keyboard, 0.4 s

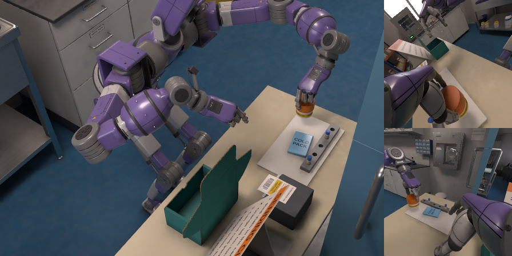R 63 1073 1039, 29 87 39, 88 -8 -47, 55, tips 15 -1 124, 15 94 126, 6 44 74, -10 40 66. L 323 1154 1180, 1 100 2, 70 -2 71, 37, tips 15 -11 124, 14 -82 125, 6 -45 63, -10 -43 56. Base. Camera 1275, -4 73 68, 100 6 0

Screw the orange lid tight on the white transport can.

R> d40 f14 w33 i17 e7 l10 L> a30 r29 s1 q41 x15
